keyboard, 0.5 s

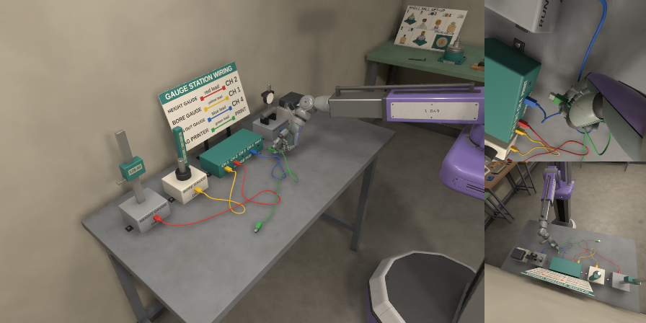R 85 808 1216, -82 21 -54, 15 98 15, 5, tips 20 54 116, 20 79 123, 3 69 124, -8 25 75, -19 28 73. Base. Camera 1720, -4 58 81, 100 6 0

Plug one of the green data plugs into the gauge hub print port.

> a11 f2 w8 i1 e2 j2 x5
